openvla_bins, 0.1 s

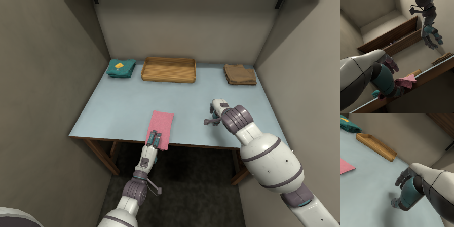R 225 18 791, 2 45 89, 8 -89 45, 45, tips 21 25 153, 30 91 154, 6 91 155. L -66 143 788, 23 -43 88, -10 88 46, 55, tips 22 -21 153, 30 -96 154, 6 -97 154. Base. Camera 1528, 0 -63 -78

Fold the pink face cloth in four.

128 128 128 128 128 128 98 128 128 128 128 128 128 128 128 128 127 128 127 128 128 128 113 129 127 128 128 128 128 128 128 128 128 128 128
